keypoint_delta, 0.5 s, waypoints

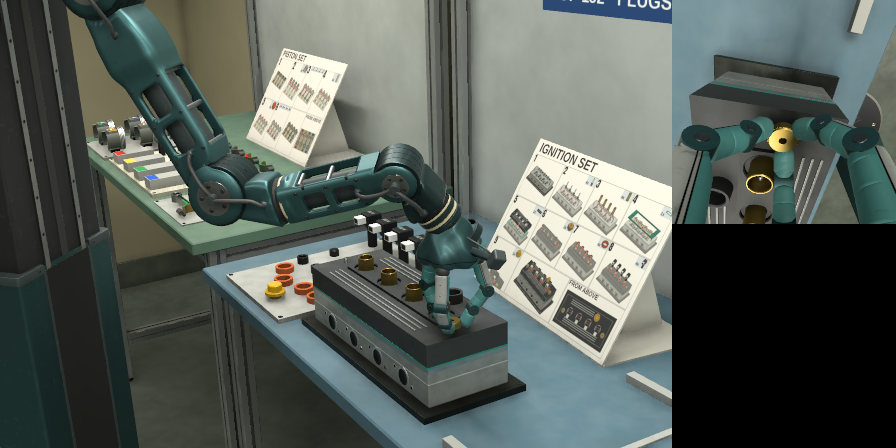R 136 592 1261, 0 100 0, -99 0 -13, 21, tips 0 -19 152, 15 9 151, -17 10 151. Base. Camera 715, -2 33 95, 100 6 0

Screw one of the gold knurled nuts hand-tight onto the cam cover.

R501500502487500529514500467t500499500i501500500m499501500 B500500500
